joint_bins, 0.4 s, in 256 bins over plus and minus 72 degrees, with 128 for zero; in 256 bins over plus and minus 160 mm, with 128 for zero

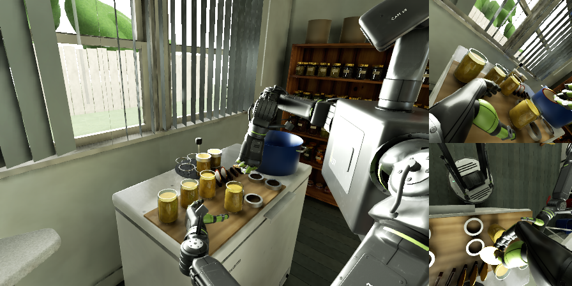R joints 95 51 -90 138 82 -88 -23, 339 -195 175, 38 -54 -75, -14 77 -63, 0, tips 16 40 124, 24 53 126, 7 53 125, -10 43 56, -22 42 51. L joints 34 30 -59 87 127 -34 -4, 426 -54 70, -45 -87 -20, -89 46 0, 90, tips 15 6 124, 21 -99 126, 4 -100 125, -12 -100 122, -28 -100 105. Torso joints 460. Base. Camera 309 562 527, 18 -92 -34, -98 -20 4

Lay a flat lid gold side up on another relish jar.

127 77 117 122 128 111 132 0 128 128 128 128 128 128 128 128 128 128 128 128 128 128 128 128 128 128 128 128 128 128 241 128 128 128 128 128 128 128 128 128 128 128 128 128 128 128 128 128 128 128
